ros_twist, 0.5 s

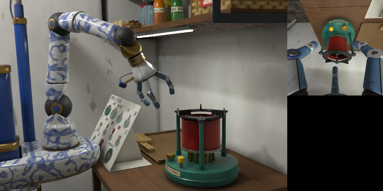R 374 -318 318, 45 -8 -89, 49 86 16, 100, tips 0 -58 146, 50 29 147, -51 29 147. Base. Camera -107 -1376 500, 37 92 -14, 93 -38 -3

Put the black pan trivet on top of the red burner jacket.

twist: {linear: {x: -0.039, y: 0.006, z: 0.010}, angular: {x: 0.07, y: 0.01, z: 0.01}}
gripper: {position: 0.101}
thumb: {thumb_x: 0.000, thumb_y: 0.000, thumb_z: 0.000}
index: {index_x: 0.000, index_y: 0.000, index_z: 0.000}
middle: {middle_x: 0.000, middle_y: 0.000, middle_z: 0.000}
cmd_vel: {linear: {x: 0.000, y: 0.000}, angular: {z: 0.000}}
